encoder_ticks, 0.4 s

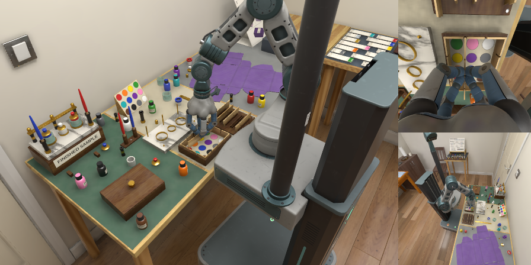R joints 79 -112 23 126 -7 29 -105, 340 42 822, -4 11 -99, -78 62 10, 3, tips 0 -10 156, 11 0 157, 0 11 157, -11 0 156. Torso joints 569. Base. Camera -266 662 1595, 53 -53 -67, -73 -68 -3
2949,774,2310,3480,1965,2383,858,3,0,-10,156,11,0,157,0,11,157,-11,0,156,569,0,0,2048

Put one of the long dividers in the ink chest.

2947,775,2320,3484,1974,2373,854,0,0,11,143,-20,0,132,1,-21,133,20,0,133,569,0,0,2048
